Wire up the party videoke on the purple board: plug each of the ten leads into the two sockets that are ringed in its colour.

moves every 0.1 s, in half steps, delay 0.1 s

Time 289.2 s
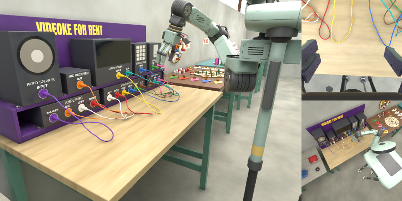C518 R517530501474596514548500588120e595500552

hold
hold
hold
hold
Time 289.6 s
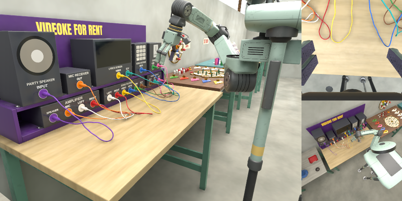C518 R517530501474596514548500588120e595499552

hold
hold
hold
hold
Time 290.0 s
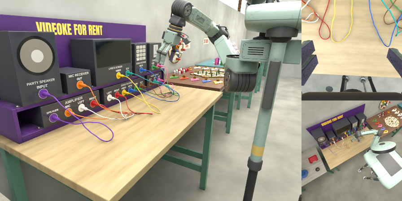C518 R517530501474596514548500588120e595499552

done
